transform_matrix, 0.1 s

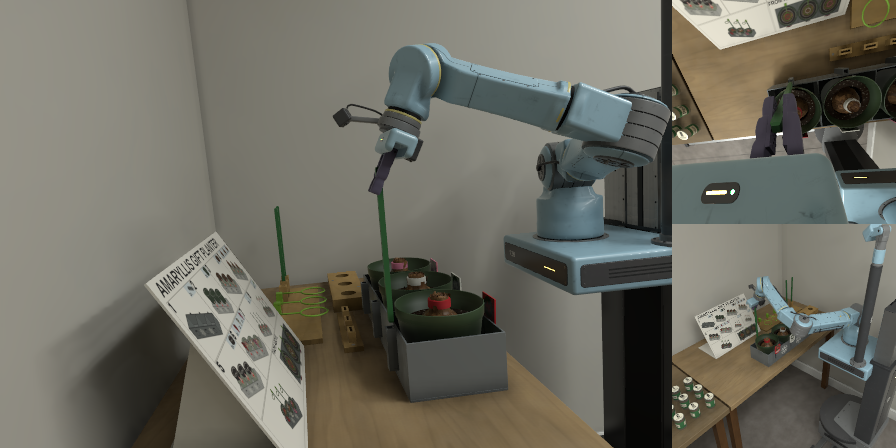R 578 333 333, 45 0 -89, 1 -100 0, 8. Base. Camera 684 1058 369, -5 -99 -12, -99 6 -9
matrix: 0.894 0.013 0.448 0.578 0.012 -1.000 0.005 0.333 0.448 0.001 -0.894 0.333; gripper: 0.008
base: 0.000 0.000 0.000

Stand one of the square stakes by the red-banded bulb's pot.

matrix: 0.892 0.013 0.451 0.578 0.011 -1.000 0.007 0.332 0.451 -0.002 -0.892 0.331; gripper: 0.000
